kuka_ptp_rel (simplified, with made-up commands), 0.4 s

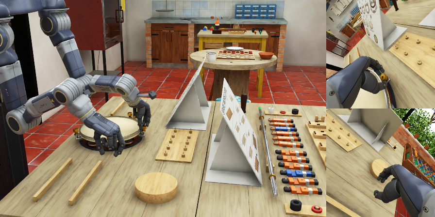R joints -23 12 44 107 8 -83 -27, 470 -262 132, 0 0 -100, 99 10 0, 31, tips 15 24 125, 23 70 125, 6 70 125, -10 40 66, -21 39 60. L joints -15 28 -19 72 -27 -110 103, 485 128 71, 0 0 -100, -19 -98 0, 26, tips 15 -26 125, 24 -67 126, 6 -67 125, -10 -40 66, -21 -39 59. Torso joints 709. Base. Camera 858 -1280 654, -19 93 -33, 98 19 -1

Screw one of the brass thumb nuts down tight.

R: PTP_REL {A1 -0.03, A2 -0.05, A3 -0.01, A4 0.07, A5 0.01, A6 -0.01, A7 0.04}
L: PTP_REL {A1 0.10, A2 -0.10, A3 -0.04, A4 -0.17, A5 -0.01, A6 0.38, A7 -0.12}
L: GRIP(1.7)
L: SET_thumb({thumb_x 0.3, thumb_y -8.4, thumb_z 0.5})
L: SET_index({index_x 0.0, index_y 7.8, index_z 0.1})
L: SET_middle({middle_x 0.0, middle_y 8.8, middle_z 0.5})
